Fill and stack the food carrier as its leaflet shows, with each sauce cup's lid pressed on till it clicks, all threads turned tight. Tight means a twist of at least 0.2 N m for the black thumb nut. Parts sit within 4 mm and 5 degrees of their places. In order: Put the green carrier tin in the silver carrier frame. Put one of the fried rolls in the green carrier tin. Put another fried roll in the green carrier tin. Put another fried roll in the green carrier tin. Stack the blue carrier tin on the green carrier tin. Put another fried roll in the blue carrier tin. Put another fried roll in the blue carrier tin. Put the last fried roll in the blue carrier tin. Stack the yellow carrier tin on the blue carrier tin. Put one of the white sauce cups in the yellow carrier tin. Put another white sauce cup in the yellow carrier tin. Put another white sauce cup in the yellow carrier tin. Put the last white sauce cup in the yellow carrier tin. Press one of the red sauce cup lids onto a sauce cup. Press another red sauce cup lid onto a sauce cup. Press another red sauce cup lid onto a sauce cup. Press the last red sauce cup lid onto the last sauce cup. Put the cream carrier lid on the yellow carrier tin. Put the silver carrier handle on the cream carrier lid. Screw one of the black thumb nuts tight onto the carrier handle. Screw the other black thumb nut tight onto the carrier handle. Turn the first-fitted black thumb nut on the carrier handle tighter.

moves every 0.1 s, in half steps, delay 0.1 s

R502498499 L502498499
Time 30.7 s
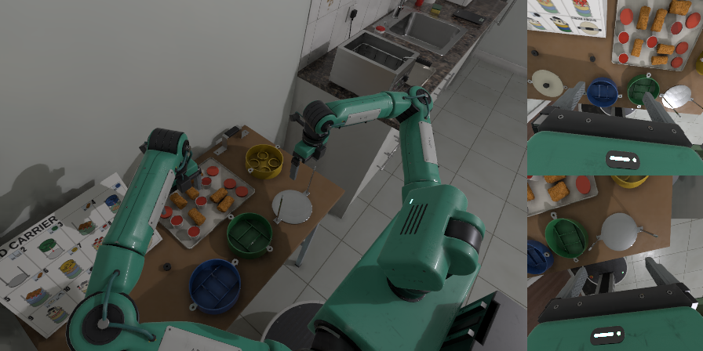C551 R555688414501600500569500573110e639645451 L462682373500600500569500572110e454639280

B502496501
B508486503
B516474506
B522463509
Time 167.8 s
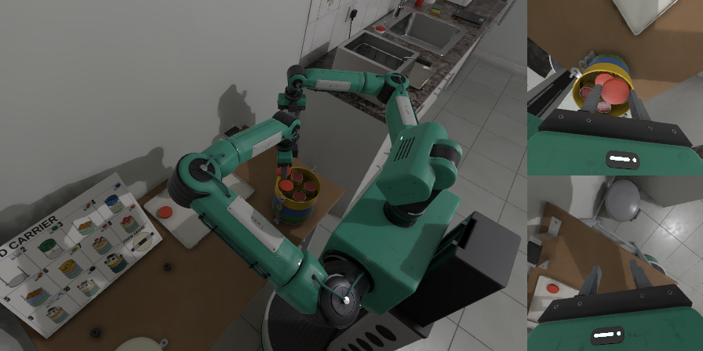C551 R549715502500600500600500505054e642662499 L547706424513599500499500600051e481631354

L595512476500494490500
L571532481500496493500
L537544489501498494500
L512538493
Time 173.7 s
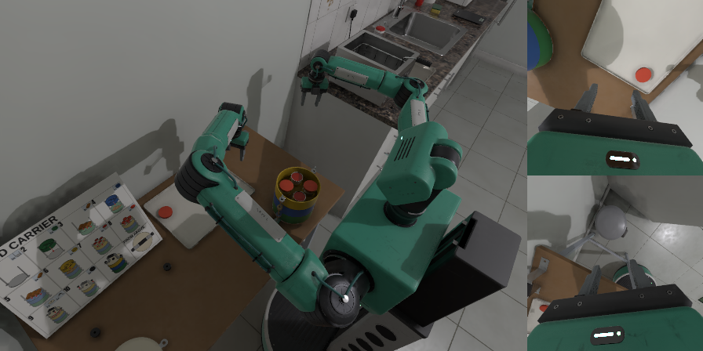C551 R575715533500600500600500505054e661665496 L488722453501600503403501523065e483641361

L417564533497460502500
L437584526498470501500
L457594516498478501500
L478582507500488503500
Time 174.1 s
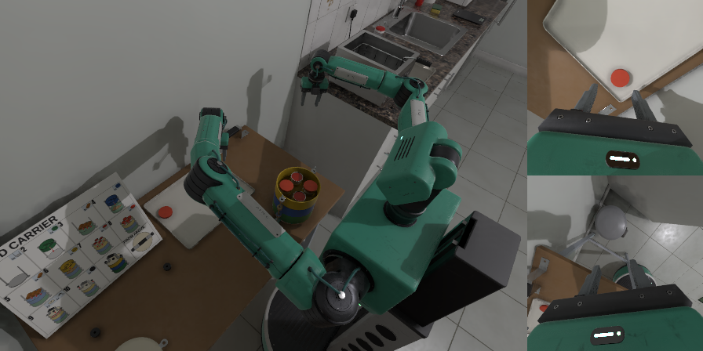C551 R575715533500600500600500505054e661665496 L473739459501600500400501498065e485656370

L494564502
L502534499501500502500
hold
hold
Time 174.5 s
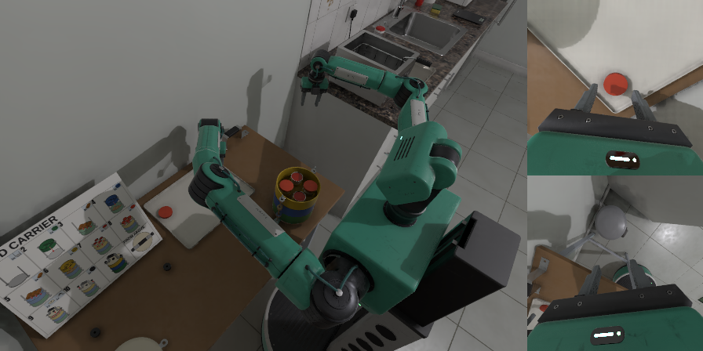C551 R575715533500600500600500505054e661665496 L472748460500600500400500496065e485662372

L500498497
hold
L500508497
L500524497
L499534496
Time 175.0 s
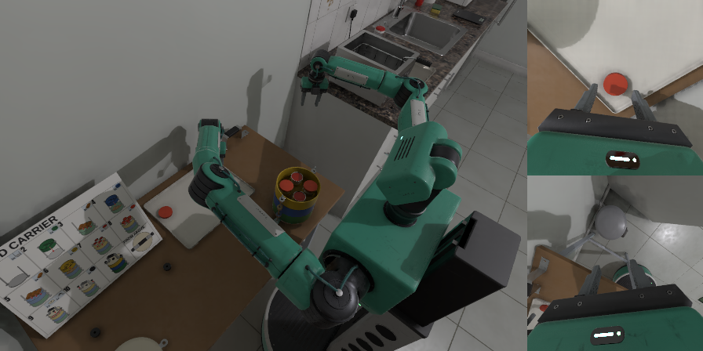C551 R575715533500600500600500505054e661665496 L472750460500600500400500496065e485664372

L498532497
L500522497
hold
L500500497
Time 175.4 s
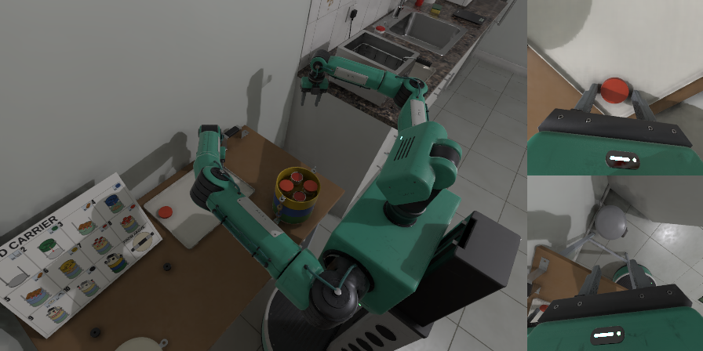C551 R575715533500600500600500505054e661665496 L472756460500600500400500496065e486667373

hold
hold
L500498497500500500466
hold
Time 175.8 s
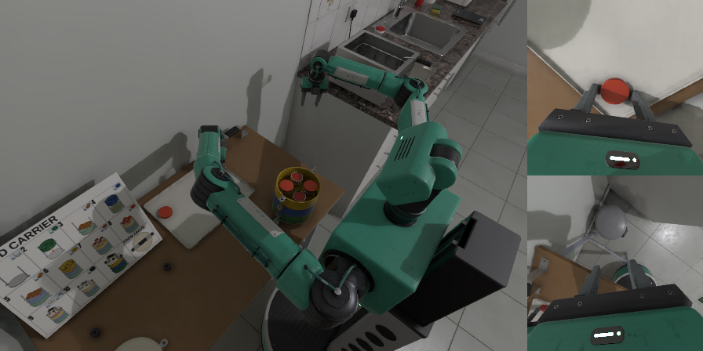C551 R575715533500600500600500505054e661665496 L471756460500600500400500496057e486668373

hold
hold
L502480496
L504450495e503468500
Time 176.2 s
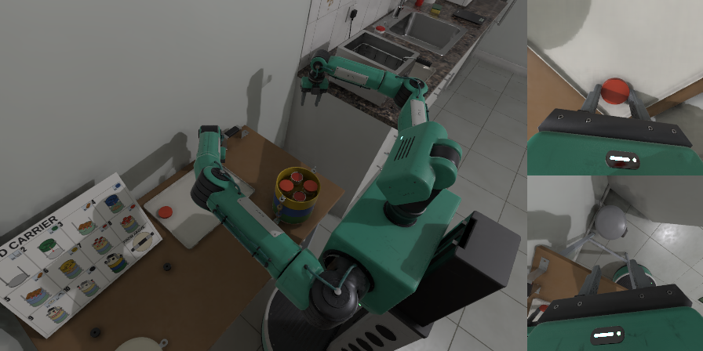C551 R575715533500600500600500505054e661665496 L472756460500600500400500496051e486668373

L514422492502500499500
L531404484
L553406474503500500500
L576422467504500499500
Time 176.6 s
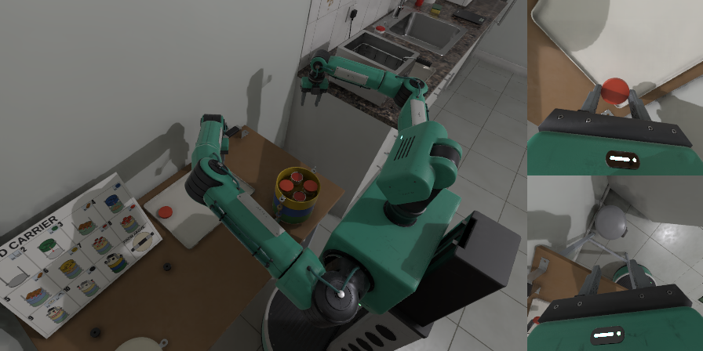C551 R575715533500600500600500505054e661665496 L478736457499600502400499496051e484650367

L592438462506500498500
L600450459506500498500
L603456457506500498500e511438479
L604458458507500500500
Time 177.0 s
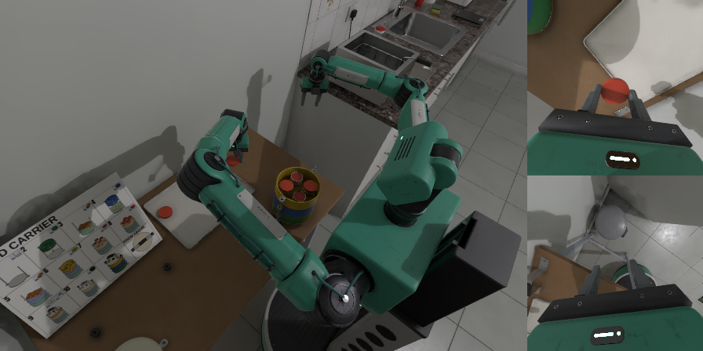C551 R575715533500600500600500505054e661665496 L499725449500600507400500496051e484635360

L604458458506500501500
L604458456504500499500
L603458457506500498500
L601458458507500500500
